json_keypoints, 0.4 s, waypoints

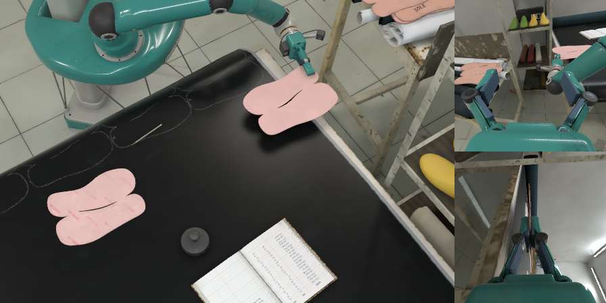R 673 -161 803, 54 -84 0, 0 0 100, 1. L 489 184 989, 76 -65 -7, -65 -74 -17, 96. Camera 679 -1380 2357, -10 49 -86, 98 22 1
{"right": {"points": [607.6, -60.6, 803.6, 672.8, -161.3, 792.7, 672.8, -161.4, 813.6]}, "left": {"points": [398.6, 262.4, 997.6, 451.7, 141.5, 979.3, 527.1, 227.4, 999.1]}}

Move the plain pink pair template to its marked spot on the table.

{"right": {"points": [616.4, -215.3, 814.8, 680.1, -315.0, 792.2, 681.3, -316.8, 812.4]}, "left": {"points": [398.3, 262.3, 997.7, 451.5, 141.5, 979.4, 526.9, 227.3, 999.3]}}
